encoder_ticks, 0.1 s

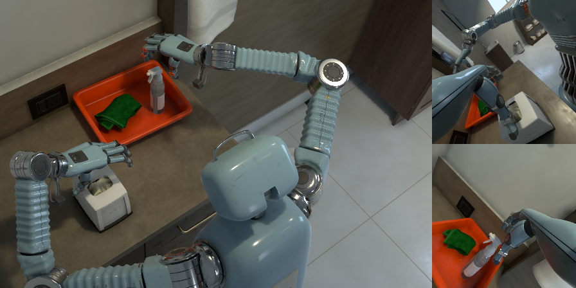R joints 97 79 -68 108 67 -48 46, 659 -137 1039, 16 6 -98, 93 34 17, 82, tips 16 40 127, 25 138 127, 7 138 127, -11 139 122, -28 142 106. L joints 51 69 -1 103 121 -97 -41, 449 197 1007, 0 2 -100, -1 100 2, 108, tips 16 -9 119, 24 -170 118, 7 -171 118, -12 -171 113, -28 -167 91. Torso joints 270. Camera -252 499 2315, 39 -39 -83, -60 -79 9
3157,2946,1270,3280,2813,1499,2572,82,16,40,127,25,138,127,7,138,127,-11,139,122,-28,142,106,2630,2831,2032,3215,3422,950,1582,108,16,-9,119,24,-170,118,7,-171,118,-12,-171,113,-28,-167,91,270

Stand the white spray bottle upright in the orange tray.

3181,2994,1297,3339,2854,1458,2577,82,16,40,127,25,139,127,7,139,127,-11,139,122,-28,142,106,2630,2831,2033,3216,3422,950,1583,108,16,-10,119,24,-170,118,6,-171,118,-12,-171,113,-28,-167,91,270
